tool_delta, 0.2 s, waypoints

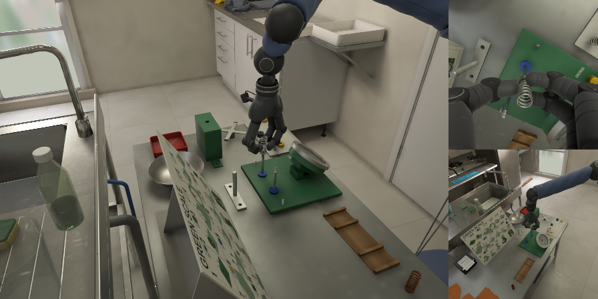R 98 532 800, -2 100 -1, 73 2 69, 7, tips 0 -17 158, 15 12 160, -15 13 160. Base. Camera 650, -2 55 83, 100 3 0

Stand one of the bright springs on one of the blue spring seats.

R500501528501500500493t500502499i500499499m500497498 B500500500
